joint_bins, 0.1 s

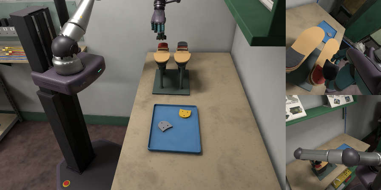R joints -89 59 -49 56 10 100 121, 336 463 1084, 0 0 -100, 32 -95 0, 55, tips 15 11 124, 24 80 125, 6 81 125, -10 41 63, -21 39 57. Torso joints 750. Base. Camera 813 -661 1576, -39 70 -60, 89 45 -6

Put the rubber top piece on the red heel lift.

131 133 129 123 130 129 130 107 128 128 128 128 128 128 128 128 128 128 128 128 128 128 128 128 128 128 128
